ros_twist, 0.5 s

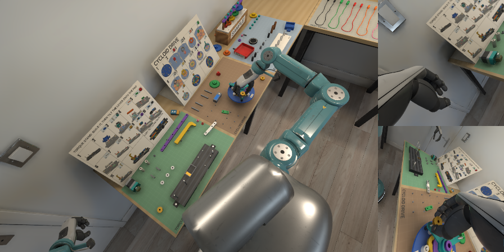R 350 -551 112, 0 1 -100, 71 71 0, 17, tips 15 29 124, 24 61 125, 6 61 126. L 571 318 143, -1 0 -100, -95 30 1, 16, tips 15 -31 125, 24 -63 126, 7 -63 126. Base. Camera 156 47 916, 36 -33 -87, -83 -55 -13

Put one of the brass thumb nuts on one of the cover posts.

right_twist: {linear: {x: -0.003, y: 0.000, z: -0.007}, angular: {x: -0.02, y: -0.01, z: 0.00}}
right_gripper: {position: 0.003}
right_thumb: {thumb_x: 0.000, thumb_y: 0.000, thumb_z: 0.000}
right_index: {index_x: 0.000, index_y: 0.000, index_z: 0.000}
right_middle: {middle_x: 0.000, middle_y: 0.000, middle_z: 0.000}
left_twist: {linear: {x: 0.000, y: 0.000, z: 0.000}, angular: {x: 0.00, y: 0.00, z: 0.00}}
left_gripper: {position: 0.016}
left_thumb: {thumb_x: 0.000, thumb_y: 0.000, thumb_z: 0.000}
left_index: {index_x: 0.000, index_y: 0.000, index_z: 0.000}
left_middle: {middle_x: 0.000, middle_y: 0.000, middle_z: 0.000}
cmd_vel: {linear: {x: 0.000, y: 0.000}, angular: {z: 0.000}}
